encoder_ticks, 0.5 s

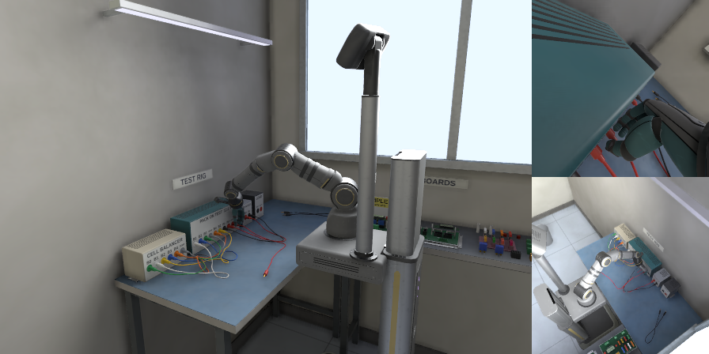R joints -19 53 -18 78 -26 49 109, 589 -36 57, 9 6 -99, 14 -99 -5, 16, tips 13 25 104, 17 54 105, 3 54 105. Torso joints 577. Base. Camera -326 1211 625, 50 -84 -22, -86 -51 -2
1834,2648,1838,2930,1751,2608,3289,16,13,25,104,17,54,105,3,54,105,577,0,0,2048

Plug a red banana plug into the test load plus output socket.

1786,2528,1807,3087,1759,2619,3360,20,13,23,104,18,56,105,4,55,105,577,0,0,2048
